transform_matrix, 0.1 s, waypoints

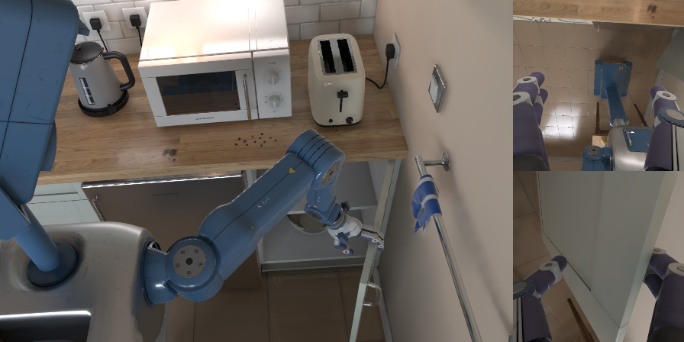R 392 -620 822, -11 -55 -83, -13 -82 56, 81, tips 0 -49 146, 12 50 147, -12 48 147. L 549 225 1438, 0 0 -100, 0 -100 0, 126, tips 0 75 145, 12 -74 147, -12 -74 147. Camera -340 -387 2070, 64 4 -76, -3 -100 -8
right matrix: 0.985 -0.133 -0.110 0.392 -0.172 -0.818 -0.549 -0.620 -0.017 0.559 -0.829 0.822; gripper: 0.081; thumb: 0.000 -0.049 0.146; index: 0.012 0.050 0.147; middle: -0.012 0.048 0.147
left matrix: 1.000 0.000 -0.004 0.549 0.000 -1.000 0.000 0.225 -0.004 0.000 -1.000 1.438; gripper: 0.126; thumb: 0.000 0.075 0.145; index: 0.012 -0.074 0.147; middle: -0.012 -0.074 0.147

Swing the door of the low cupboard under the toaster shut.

right matrix: 0.985 -0.159 -0.067 0.417 -0.170 -0.833 -0.526 -0.570 0.028 0.529 -0.848 0.823; gripper: 0.080; index: 0.012 0.048 0.146; middle: -0.012 0.047 0.147
left matrix: 1.000 0.000 -0.002 0.549 0.000 -1.000 0.000 0.225 -0.002 0.000 -1.000 1.438
